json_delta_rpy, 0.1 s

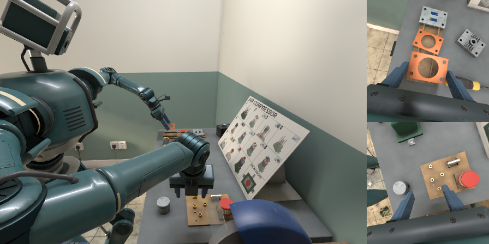R 472 -178 98, 2 36 -93, 100 -8 -1, 63. L 390 390 78, 50 1 -87, -1 -100 -1, 83. Base. Camera 432 -598 497, 4 92 -38, 100 -5 -1

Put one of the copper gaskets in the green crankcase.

{"left": {"position": {"x": 4.5, "y": -14.4, "z": 15.3}, "grip": 0.74}}
